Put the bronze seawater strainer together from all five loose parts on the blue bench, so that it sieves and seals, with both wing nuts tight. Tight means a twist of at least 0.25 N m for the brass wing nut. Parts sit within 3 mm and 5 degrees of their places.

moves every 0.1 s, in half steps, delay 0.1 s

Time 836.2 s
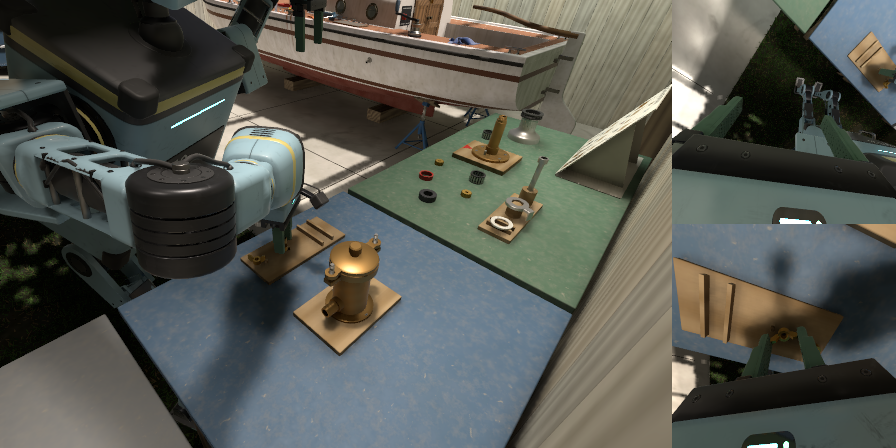C537 R479625395500600500479500402037e466555321 L486548494501600501470501405110e449521555

R519416470e475450478
R528418452e466454465
R536426440e460468459
R539434430e458474459
R542438427
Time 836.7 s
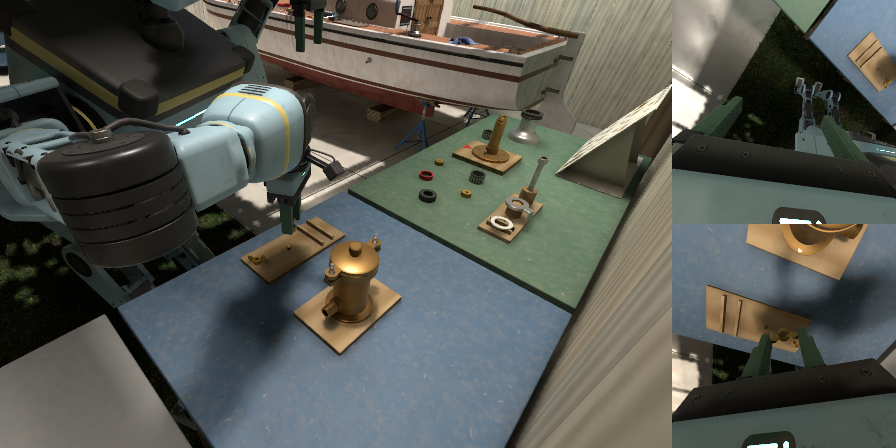C537 R486604383500600501479501402037e458544313 L486548494500600501470501405110e449521555

R544444425
R545450421
R546454419
R546462419
R545470423498500499500
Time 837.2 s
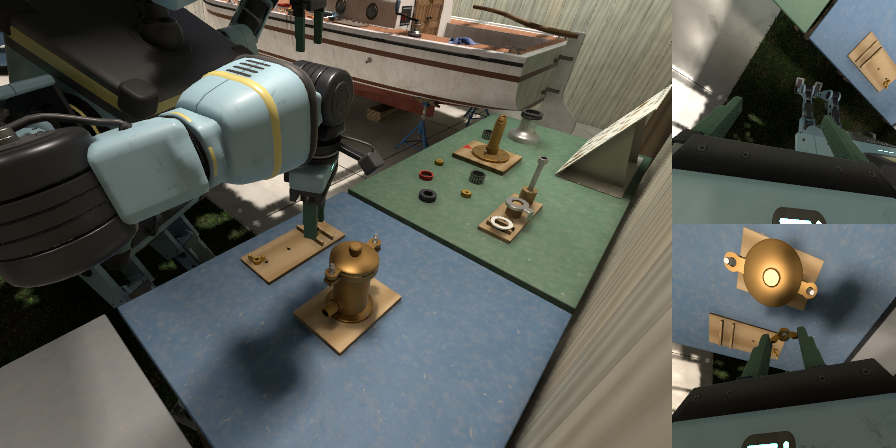C537 R498589362500600501479501402037e449541304 L486548494501600501470501405110e449521555

R533484441
R524498459
R512506479
R504508493
hold
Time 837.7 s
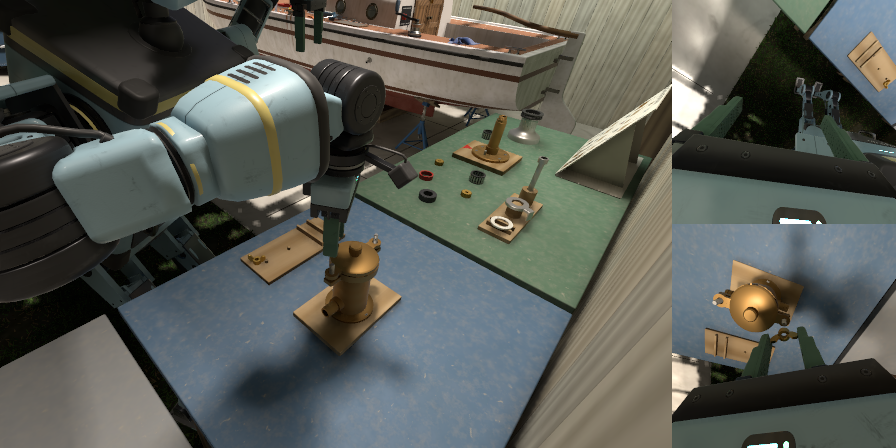C537 R504587350500600500479500402037e446542302 L486548494501600501470501405110e449521555

hold
hold
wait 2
R500512500e498498499
R500524500
R500528500
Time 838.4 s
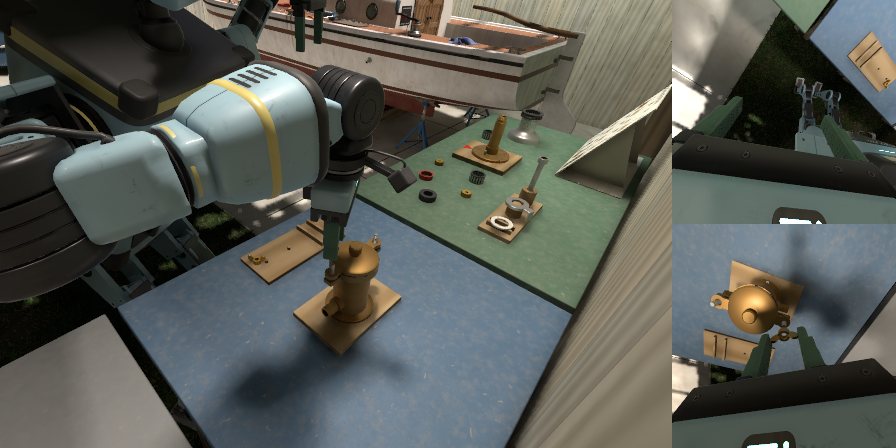C537 R504590350500600500479500402037e446543301 L486548494500600501470501405110e449521555

R499526502
R498524501
R500518500
R501516498
R500518500
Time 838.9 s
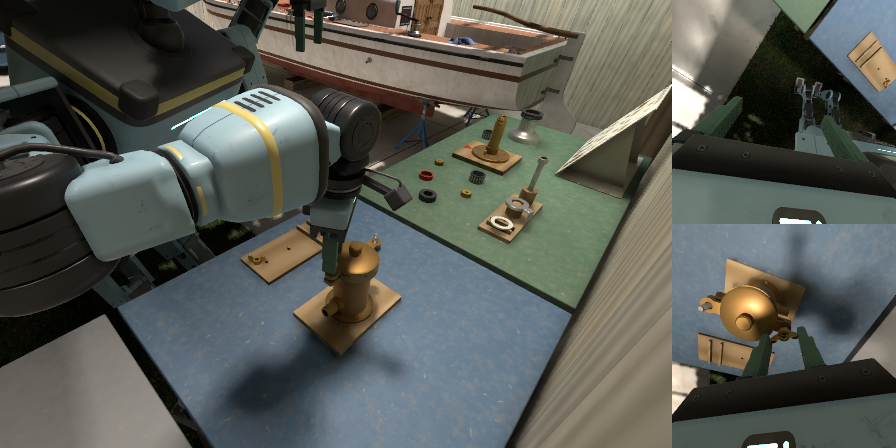C537 R504596350500600500479500402037e446545301 L486547494501600501470501405110e449521555

R500514500
R500510500
hold
hold
hold
R500506500500526500500
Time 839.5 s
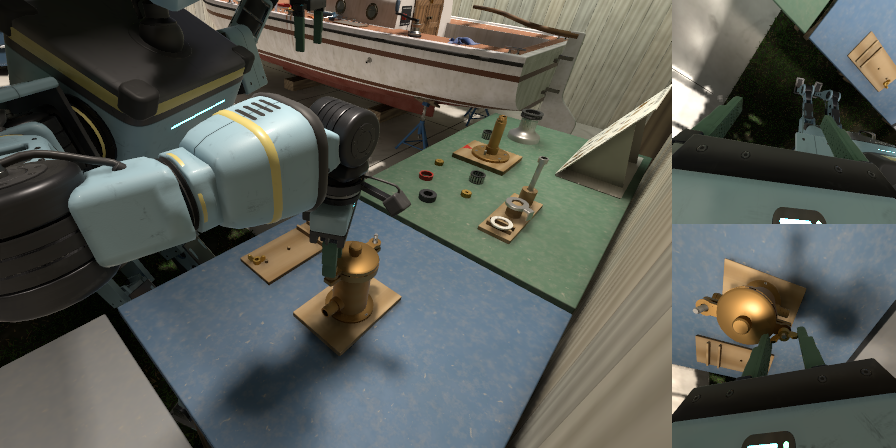C537 R504597350500600500479500402037e446546301 L486548494501600501470501405110e449521555

R500506500500552500500
R500506500499574502500e499492502
R500506500499588502500
R500506500500594500500
R500506500500594500500e498490501
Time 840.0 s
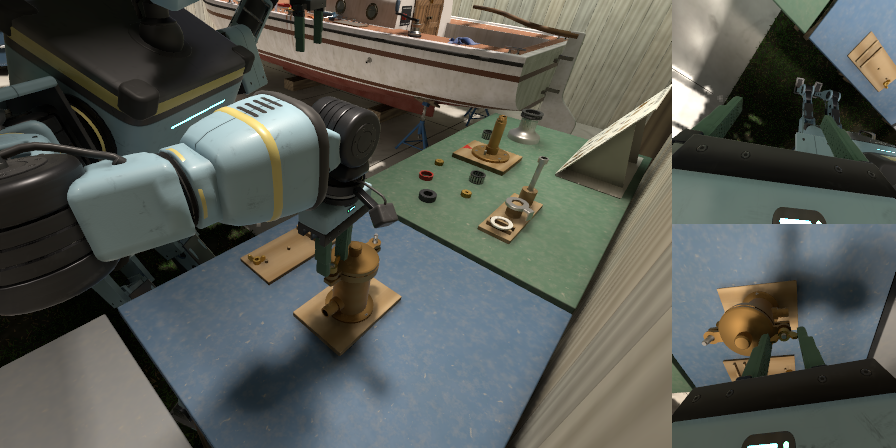C537 R504598350500600499435499424037e446545301 L486547494501600501470501405110e449521555

R500506500500594500500
R500506500500590500500
R500506500500574500500
R500506500500552500514
R500504500500528500507
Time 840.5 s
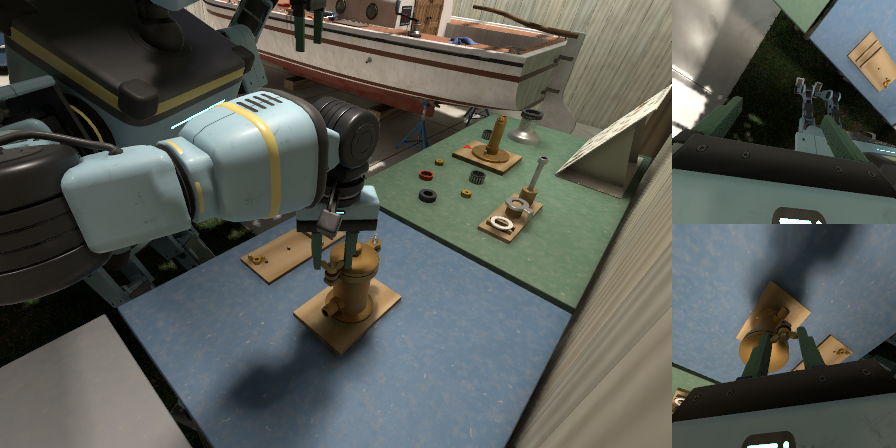C537 R504598351500600500400500499037e446542301 L486548494501600501470501405110e449521555

R501500496
R497496482e488494492
R489496472e479496486
R468500474e467502476
R448502485e460504472
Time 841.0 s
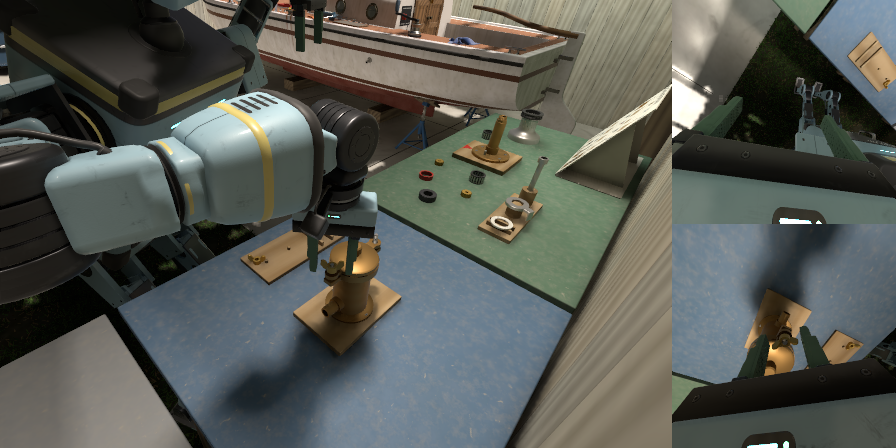C537 R503598347500600500400500507044e441542298 L486548494500600501470501405110e449521555

R450498509e473496484
R464500531e492490498
R487500546e517492513
R506500552e535496524
R525500543e541496530
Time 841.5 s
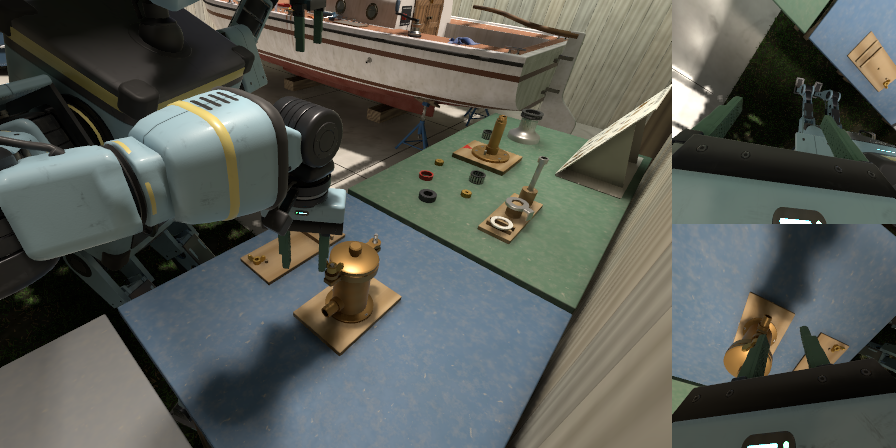C537 R494598351500600499400501507044e439541297 L486547494501600501470501405110e449521555

R538502521e533500524
R538502492e517500513
R532502469e499504498
R514500452
R494500446500500500500
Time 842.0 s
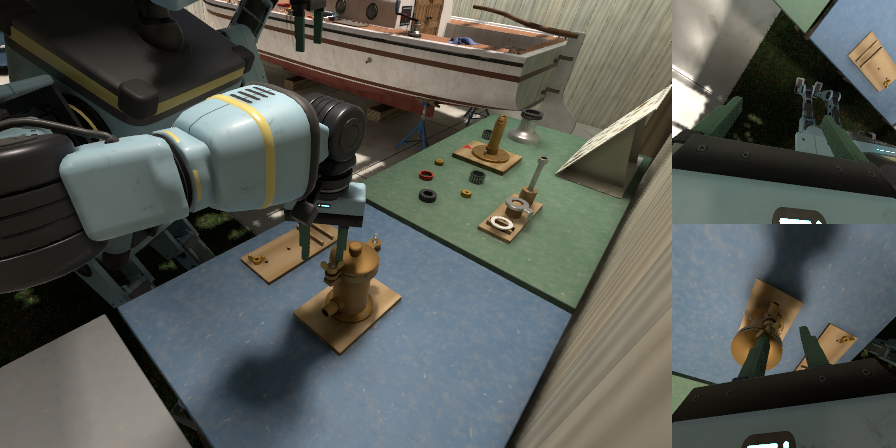C537 R501598354500600500400500507043e445541301 L486548495501600501470501405110e449521555

R477500456
R464500479
R462500510
R467500534
R488500549
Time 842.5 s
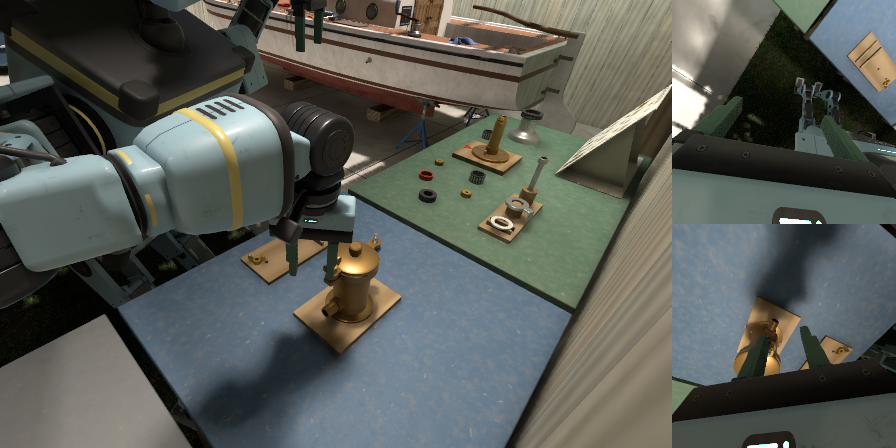C537 R496598346500600500400500507045e438542296 L486547494500600501470501405110e449521555

R508500552
R528500541
R539500517e527492522
R537502488
R529500465
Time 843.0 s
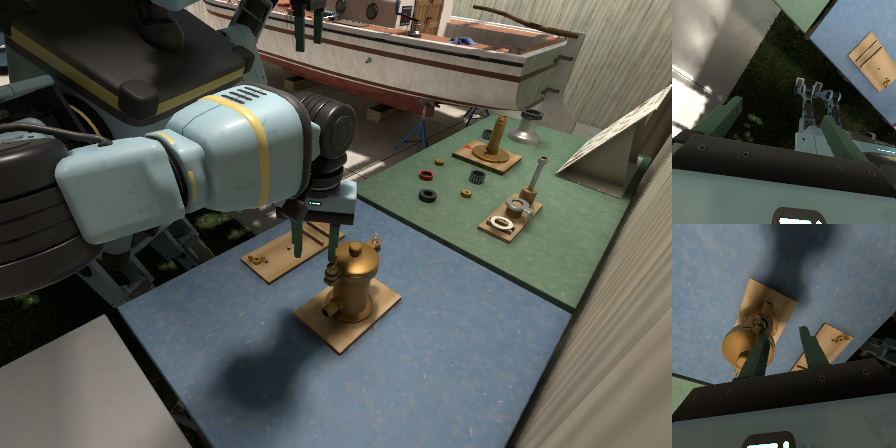C537 R498598356499600500400499507043e445541301 L486547494501600501470501405110e449521555

R510502449
R491502445
R472502461
R462500487
R464498517
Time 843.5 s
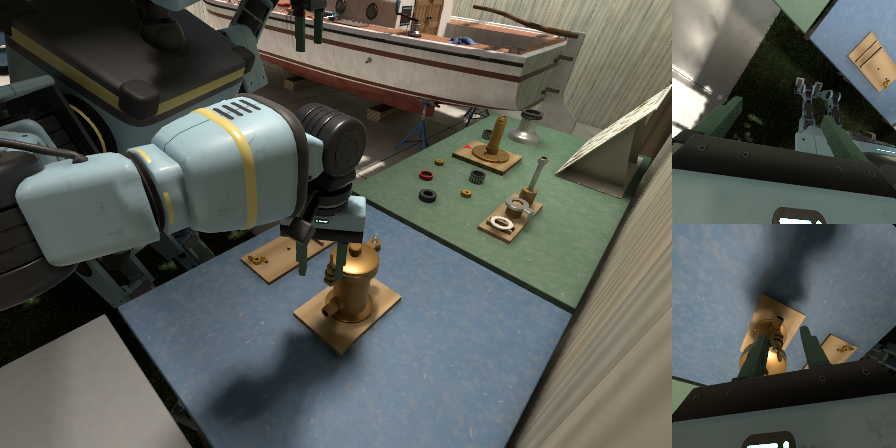C537 R498598346500600500400500507045e438543296 L486548494500600501470501405110e449521555

R473500538
R492500550
R512500551
R531500536e535488529
R540500511e527494522
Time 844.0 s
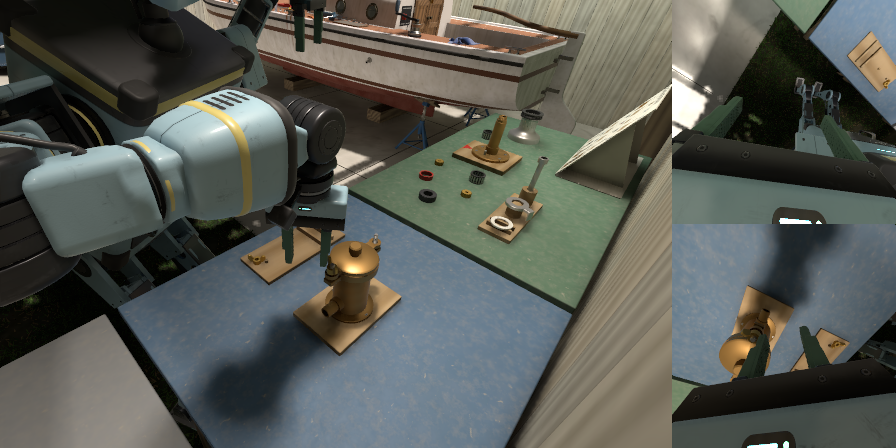C537 R495598354500600499400500507044e442542299 L486547494501600501470501405110e449521555

R536500483
R526502460
R506502450
R486502448
R468500466
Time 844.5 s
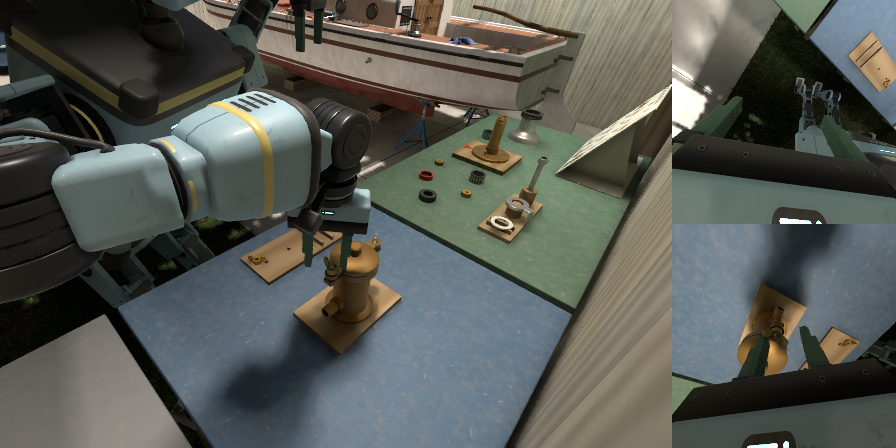C537 R502598350499600500400499506044e444542300 L486548495500600501470501405110e449521555

R460500493
R465500521
R475500543
R498500551e527484522
R517500551
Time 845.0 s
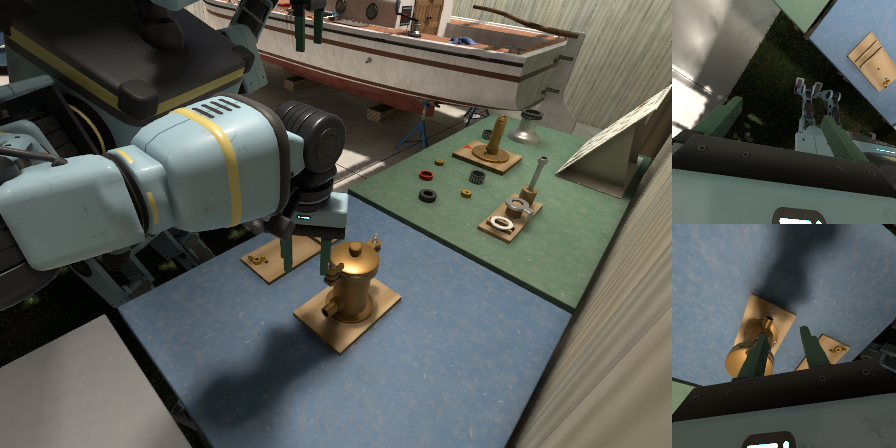C537 R494599351500600500400500507044e440541298 L486547494501600501470501405110e449521555

R532500532
R540502505
R534500476
R521500456
R502500449
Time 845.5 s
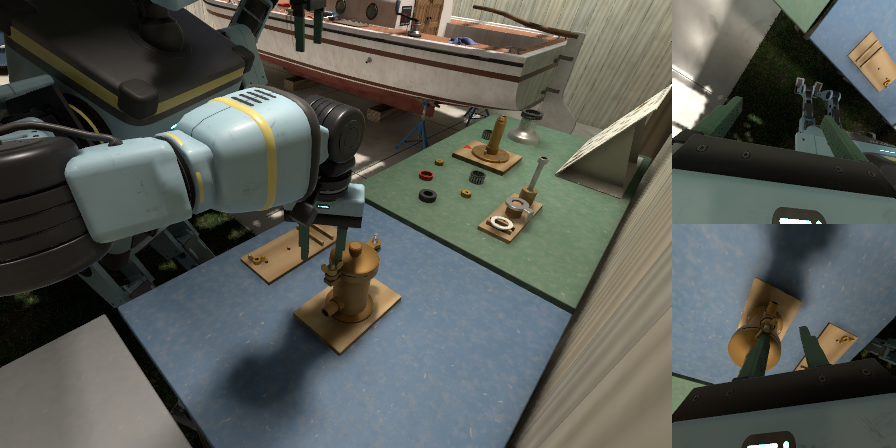C537 R501599353499600500400499507043e445542301 L486548494501600501470501405110e449521555

R486502448
R484502468
R493500490
hold
hold
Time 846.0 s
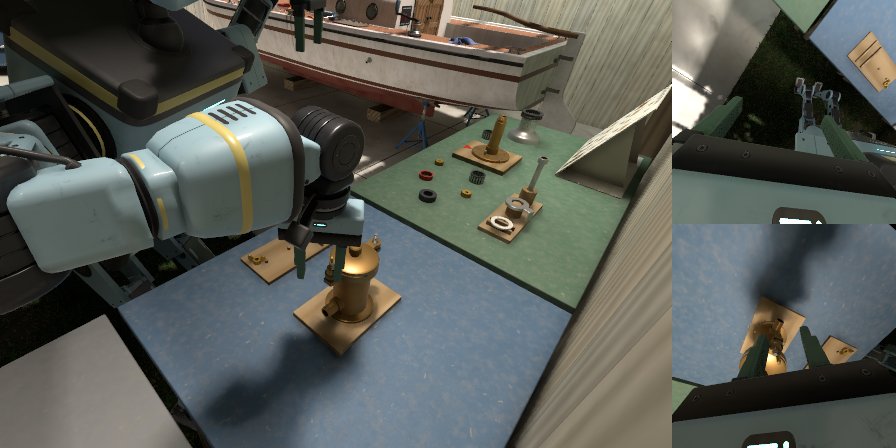C537 R500599345500600500400500507044e440543297 L486548494501600501470501405110e449521555

hold
hold
hold
R498484499
R498466501500500500510
R490450512
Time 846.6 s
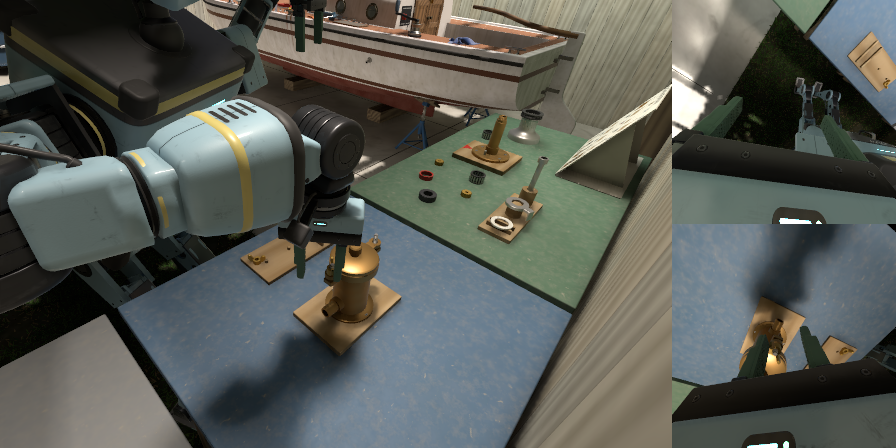C537 R499596345500600500400500507044e440542297 L486548494500600501470501405110e449521555

R480444526e497468510
R463468550e498474508
R447500568500498500500e504482509
R439528574
R439544574501496502500
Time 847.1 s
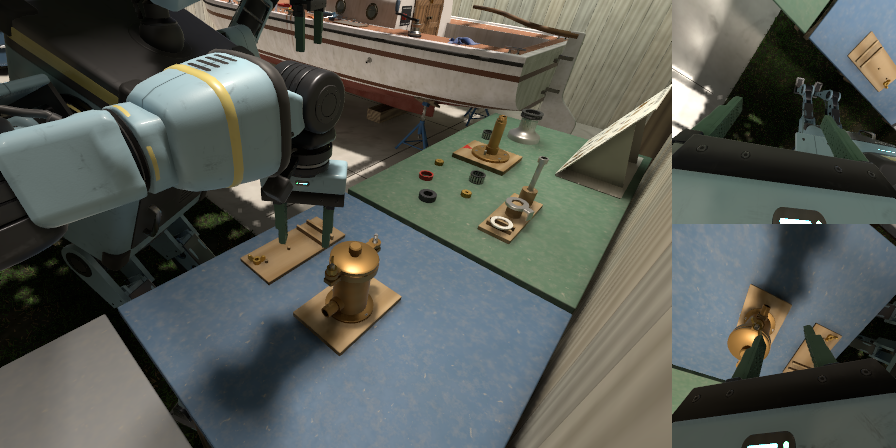C537 R490589357500600500400500506054e440536299 L486547494501600501470501405110e449521555

R442556571501496502500
R445558568500496500500
R445564568
R446568566502498501500e543516531
R452570559502498501500e545518533
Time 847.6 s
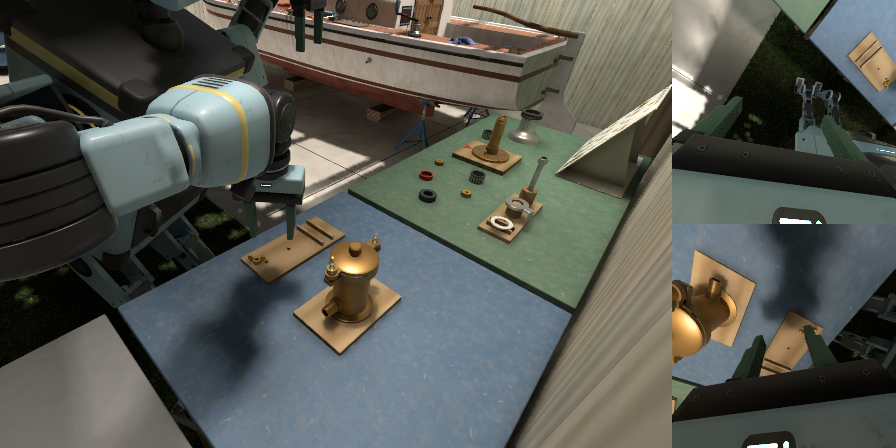C537 R475605376500600499400500503054e450540306 L486548494501600501470501405110e449521555

R456568554e547524538
R468556539500498500500e539524532
R481540524e526520524
R490524512
R495516505
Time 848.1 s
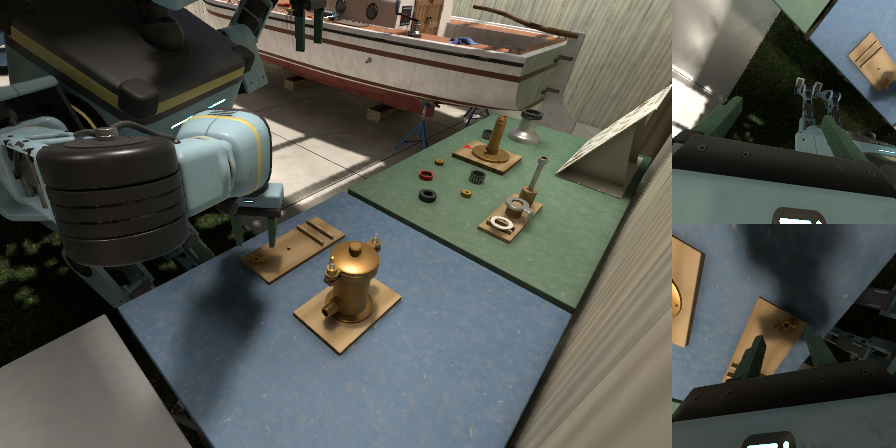C537 R466620387500600499400500502054e459545313 L486548494501600501470501405110e449521555

hold
hold
hold
hold
hold
R502516501500500500494
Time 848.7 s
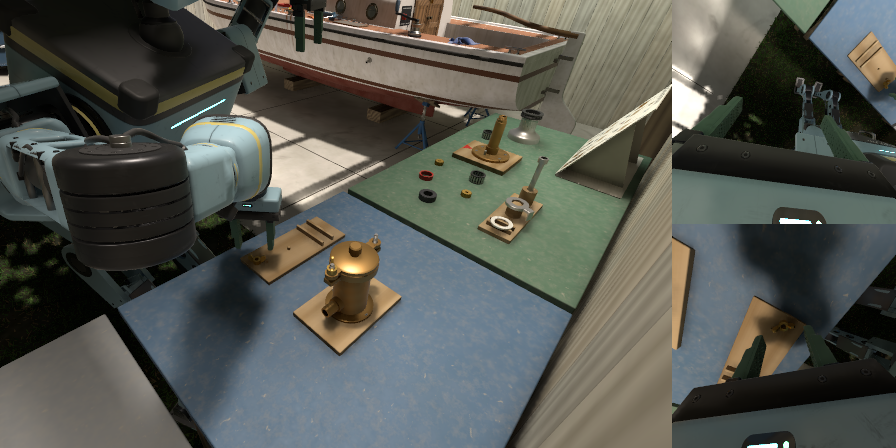C537 R466621387500600500400500502054e459546313 L486548494501600501470501405110e449521555

R502530501
R500536500
R500532500502500501500
R499522502
R499512502
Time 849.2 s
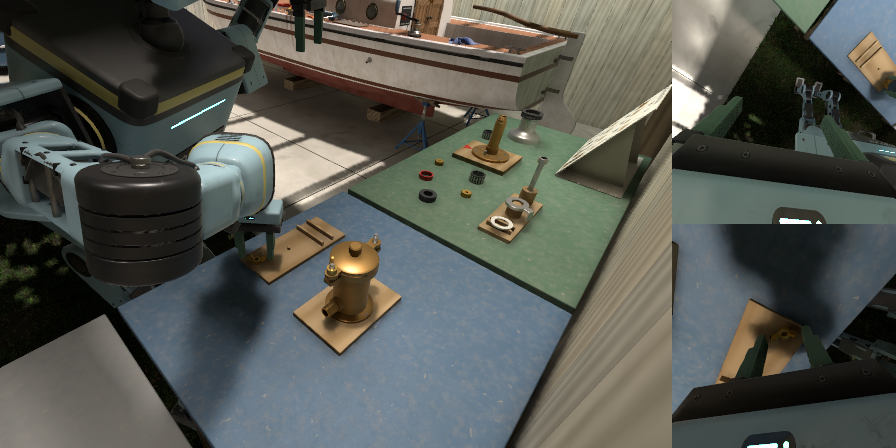C537 R466629387500600500400500502048e461552313 L486548494501600501470501405110e449521555

hold
R500502500
R500500500500500500460
R500500500500500500460
R500500500500500500462
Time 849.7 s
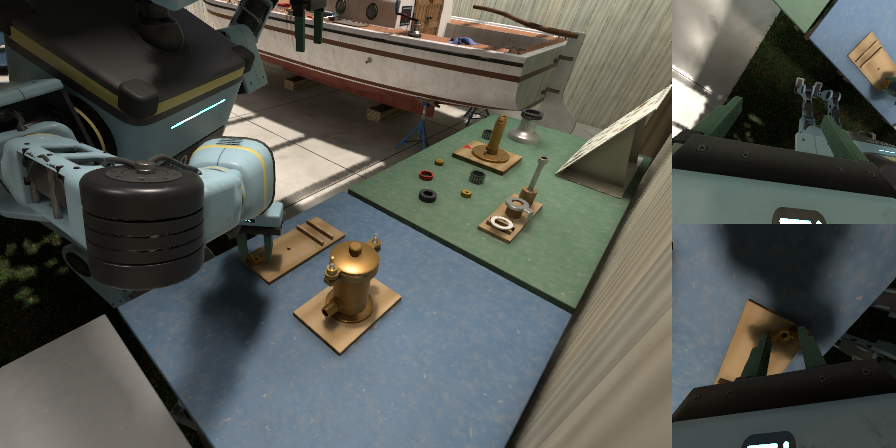C537 R466630387500600501400500502037e461552314 L486548494501600501470501405110e449521555

hold
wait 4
R500484500
R504464499
R518440495500496500500e487456496
R534422491500492500500
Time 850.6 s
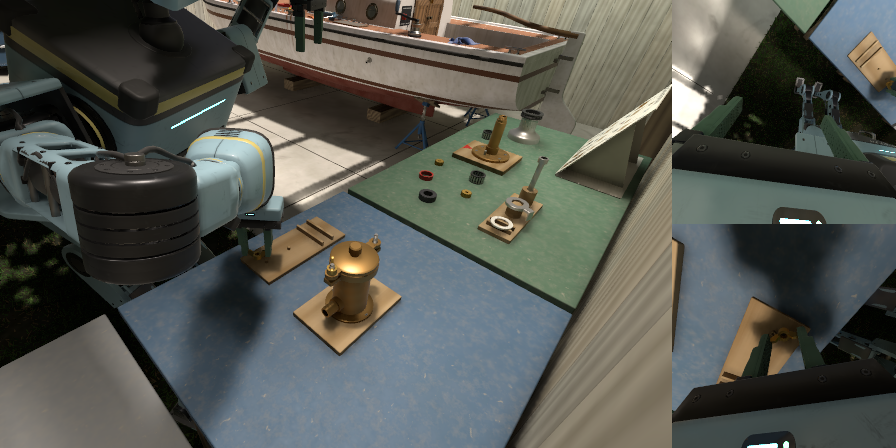C537 R467625387500600501400500501037e460550313 L486548494501600501470501405110e449521555

R552414486500486500500
R566422481500480500500
R579430477500472500500
R586434477500464500500
R588442475499460498500e503482511
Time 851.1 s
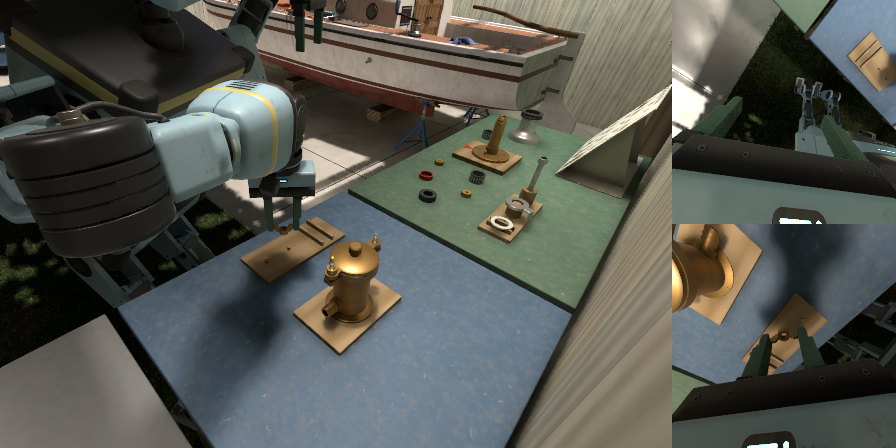C537 R484603382499600501402500482037e455540311 L486547494501600501470501405110e449521555

R590448476499460498500
R593450474501464498500
R597456473500468500500
R597462472499476498500
R593472474499484498500
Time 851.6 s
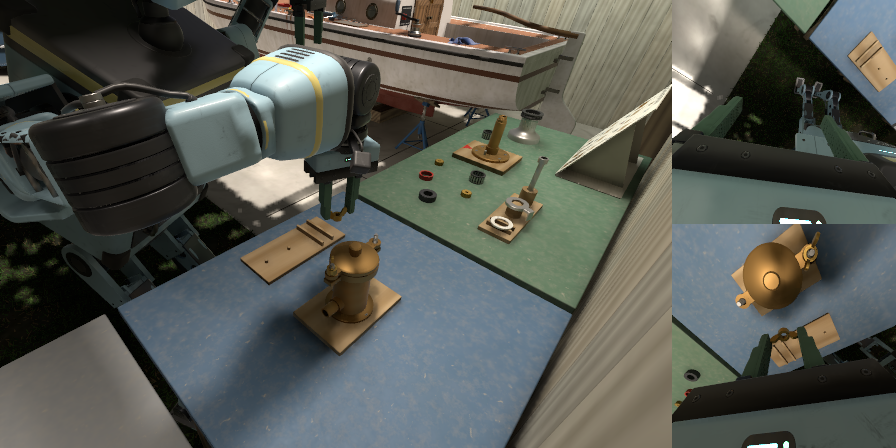C537 R509590375499600501413499451037e458538316 L486548494501600501470501405110e449521555

R574484480499490498500
R552498486499494498500
R529506492
R511508497
R502506499500500500500
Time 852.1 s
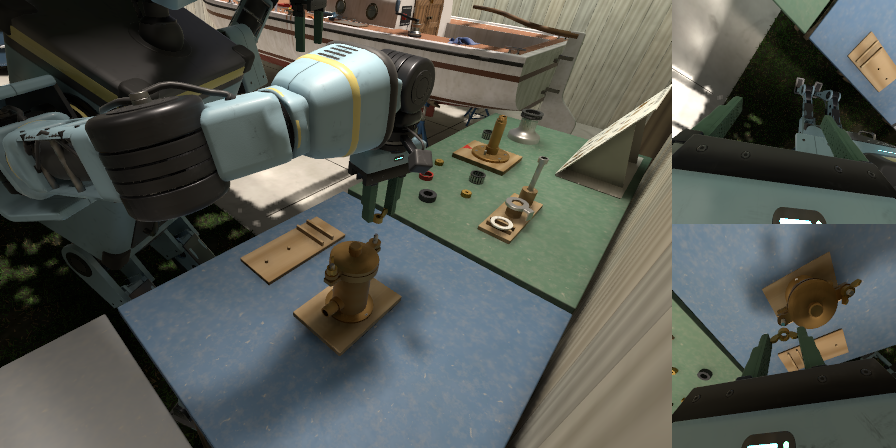C537 R523587371500600500416500445037e464540323 L486548494501600501470501405110e449521555

hold
hold
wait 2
R500510500
R500522500e499502498
R500528500
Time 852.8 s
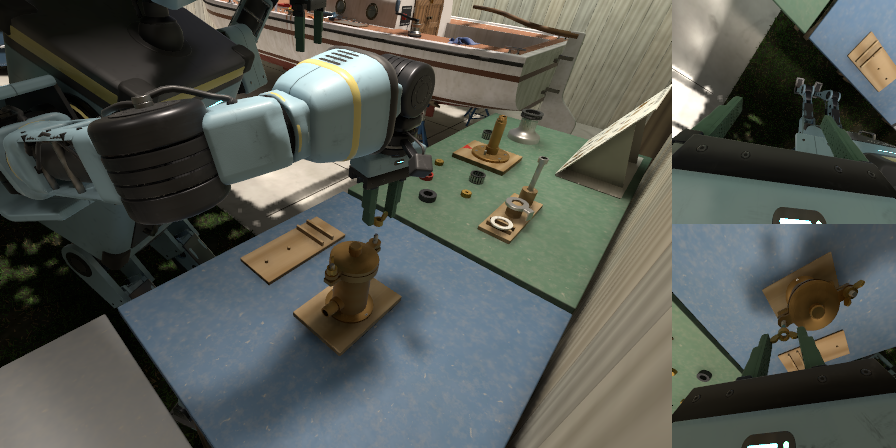C537 R524590371500600500416500445037e464540323 L486548494500600501470501405110e449521555

R500526500
R500522500
R500518500
R500518500
R500518500
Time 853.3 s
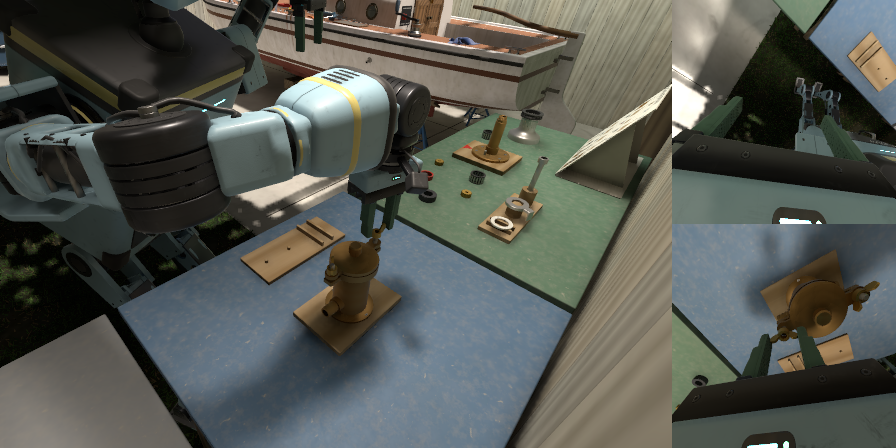C537 R524596371500600500416500445037e464543322 L486547494501600501470501405110e449521555

R500514500
R500510500
hold
hold
hold
R500508500500524500500
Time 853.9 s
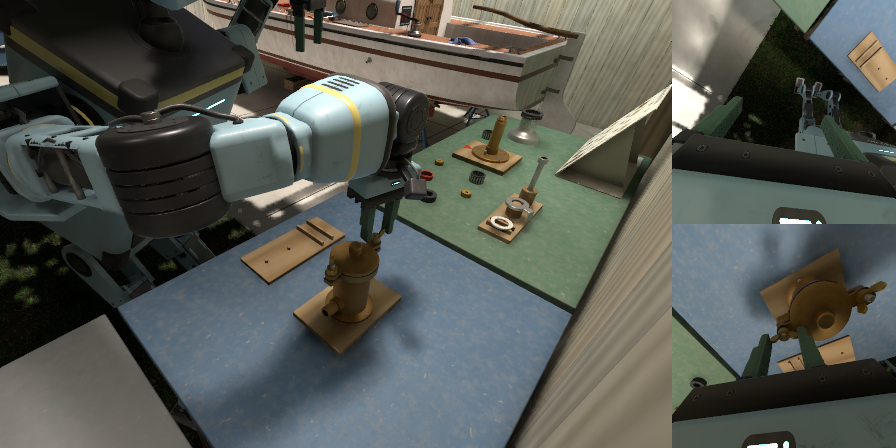C537 R524597371500600500416500445037e465544322 L486548494501600501470501405110e449521555

R500508500500552500500
R500508500500574500500
R500508500500588500500
R500508500499592502500e499490504
R498508499499594502500e499488504
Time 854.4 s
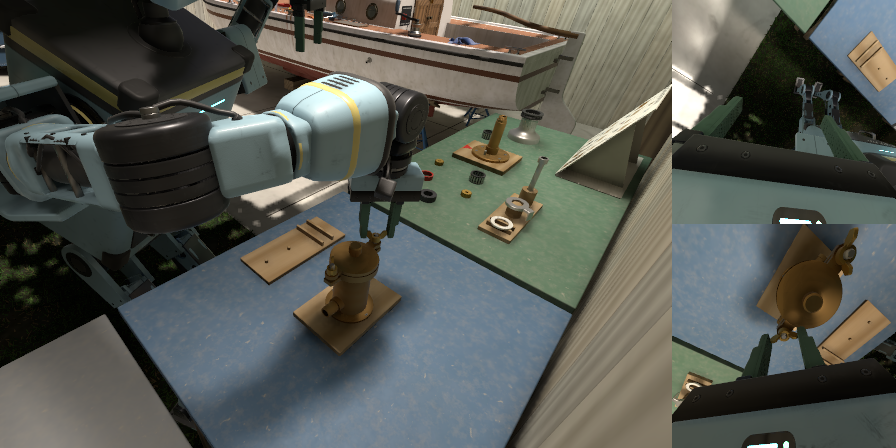C537 R524598371500600500400500509037e464542322 L486548494501600501470501405110e449521555

R498508499500596500500e499486504
R498508499500592500500
R498506499499572502500
R500506500499550502515
R500502500499528502507
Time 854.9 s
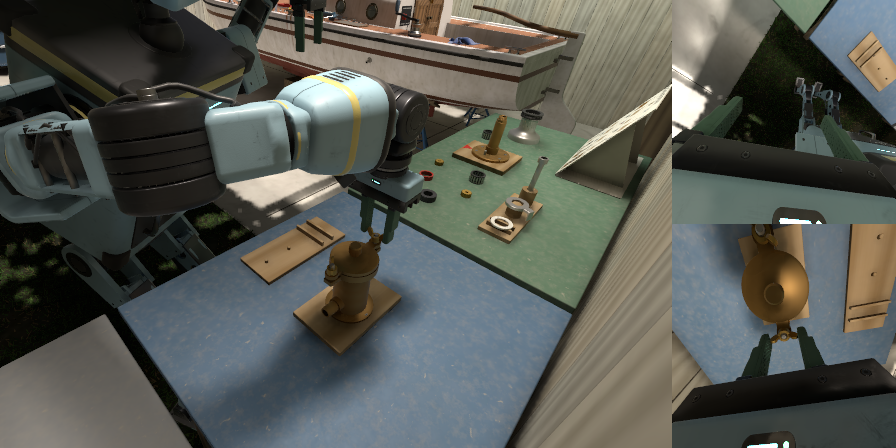C537 R524598371500600500431500572045e464539323 L486548494501600501470501405110e449521555

R498496499500510500500
R486494492
R472496488
R458498503
R453500526
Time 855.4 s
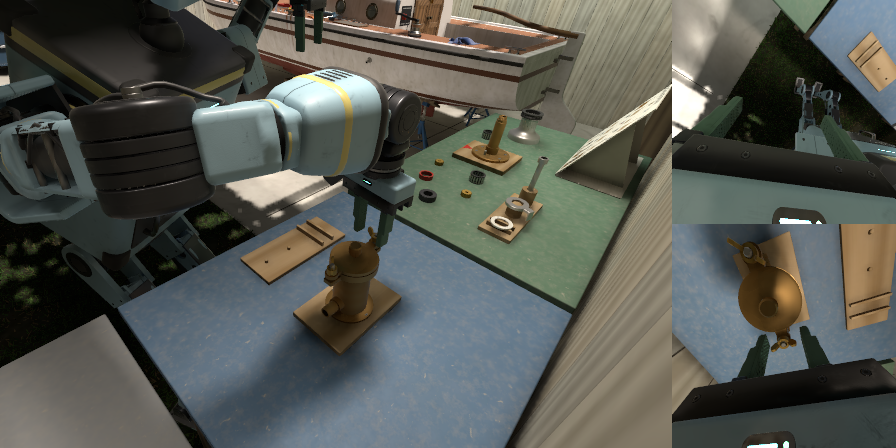C537 R518597370500600500434500575044e461538319 L486547494501600501470501405110e449521555

R471500542
R497500547
R523502542
R539502532
R546502513
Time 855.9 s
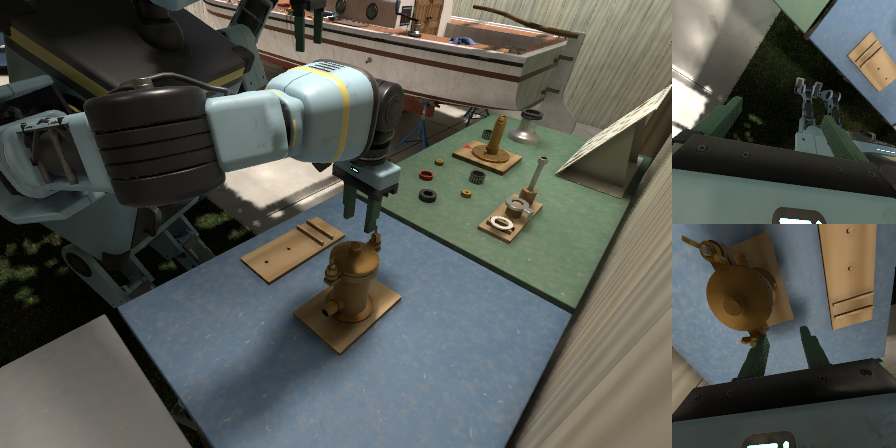C537 R519597380500600500434500575044e465538326 L486547494501600501470501405110e449521555

R541500489
R522500467e496500493
R502500455e484494475
R478502454
R458502463
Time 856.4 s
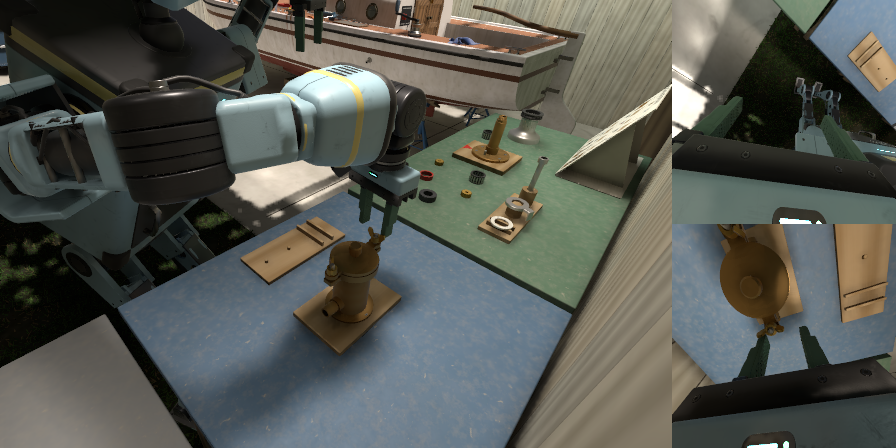C537 R523597375500600500434500575044e465538326 L486547495501600501470501405110e449521555

R452502486
R459500511
R481500536
R501500548
R525500544
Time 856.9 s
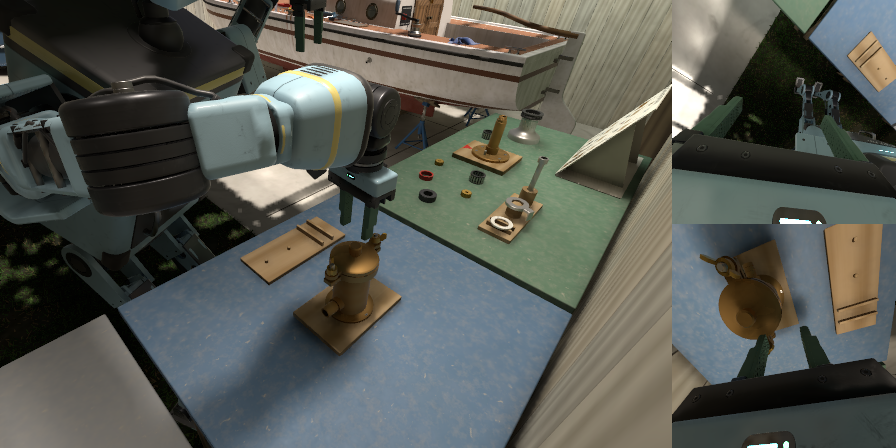C537 R515598377500600499434501575044e462537322 L486547494501600501470501405110e449521555

R541500532
R547500511
R540502484
R517502463
R497500453
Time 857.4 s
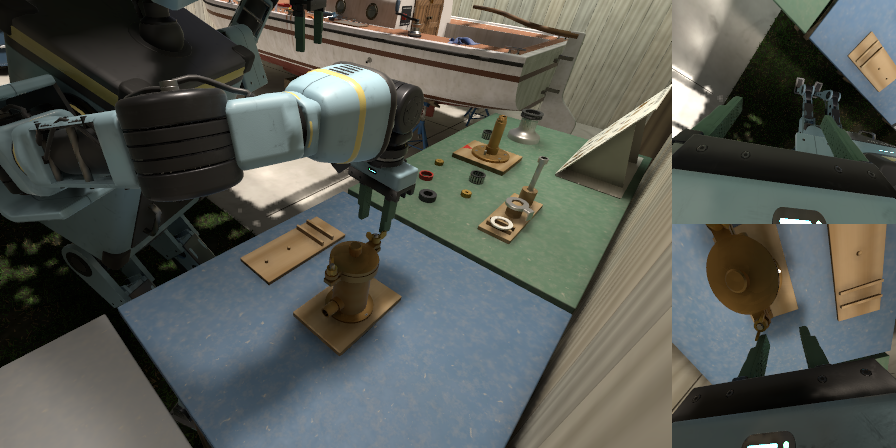C537 R524598377499600500434500575043e466539327 L486548495501600501470501405110e449521555

R473500457
R457500469
R454500493e475484472
R463500519
R485500539
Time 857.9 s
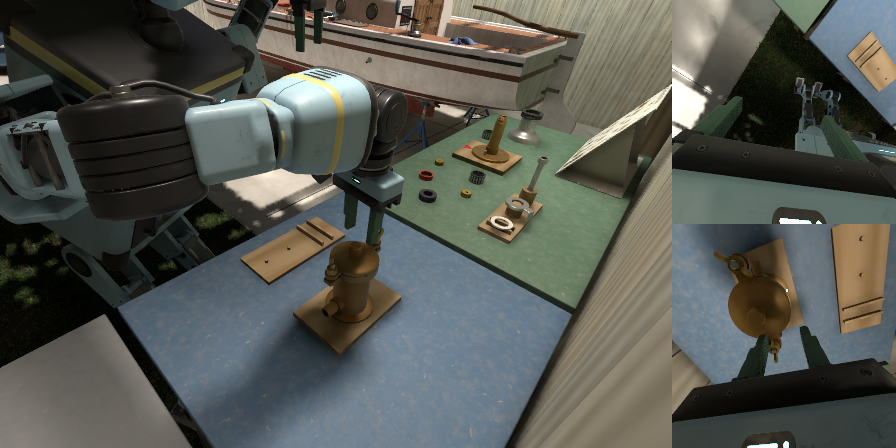C537 R516598372501600500434501575045e461538319 L486547494501600501470501405110e449521555

R507500550
R530500542
R544502529
R545502504
R535502479
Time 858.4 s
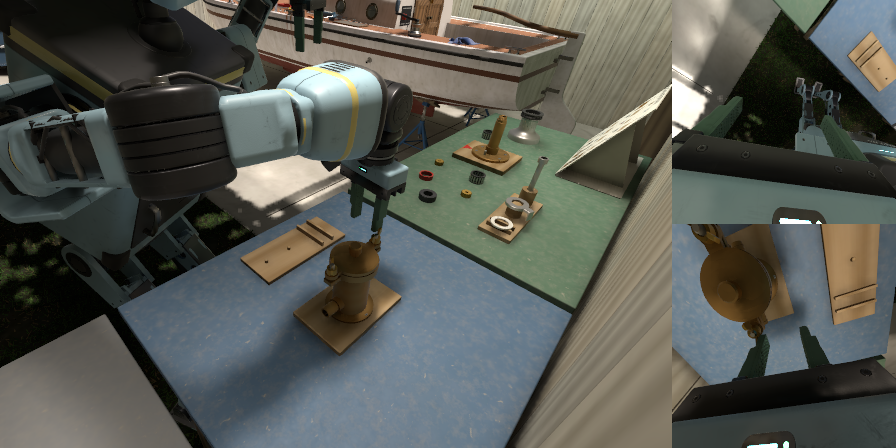C537 R521598381500600500434500575044e466538327 L486547494501600501470501405110e449521555

R513500460
R491500452
R470500458
R453502474
R454500500
